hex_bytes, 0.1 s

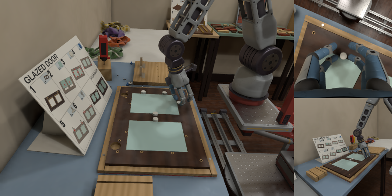R 181 486 797, 31 94 14, 41 -1 -91, 27, tips 19 -22 147, 18 22 147, -18 21 146, -18 -21 147. Base. Camera 1356, 3 53 85, 100 -5 0

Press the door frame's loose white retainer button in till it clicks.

80F7DC7E8800800800C7D800800800800800800800800800800800800800800800
